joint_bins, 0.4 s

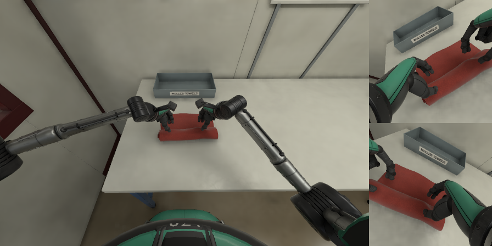R joints 26 25 -31 107 27 -76 40, 502 -83 867, -9 26 -96, 100 5 -8, 37, tips 15 21 125, 24 73 125, 6 73 125, -10 40 66, -22 39 59. L joints 61 47 -77 109 41 -57 70, 492 68 867, -8 -28 -96, -100 7 7, 37, tips 15 -21 124, 23 -73 125, 6 -73 125, -10 -40 66, -21 -39 59. Torso joints 291. Base. Head 0 46. Camera 114 0 1341, 64 0 -77, 0 -100 0

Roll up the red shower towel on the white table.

109 136 128 147 108 151 132 99 128 128 128 128 128 128 128 128 128 128 128 128 128 128 128 116 136 127 147 84 133 148 100 128 128 128 128 128 128 128 128 128 128 128 128 128 128 128 128 128 128 128 128 128
